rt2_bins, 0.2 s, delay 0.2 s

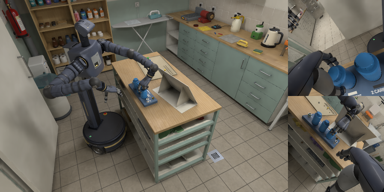R 432 -363 1093, 0 0 -100, 56 83 0, 96, tips 15 -12 123, 21 106 124, 4 106 125, -13 107 122, -28 104 102. L 573 -59 967, -3 1 -100, 62 79 -1, 59, tips 15 -9 125, 24 -83 125, 5 -83 125, -10 -43 56, -22 -42 51. Base. Camera 994 -1260 1930, -26 73 -63, 96 29 -5

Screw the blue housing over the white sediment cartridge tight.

0 128 128 128 128 128 128 0 128 128 128 128 128 128 128 128 128 128 128 128 128 128 128 128 128 134 128 128 199 74 128 127 128 128 128 128 128 128 128 127 127 130 128 128 130 128 128 128
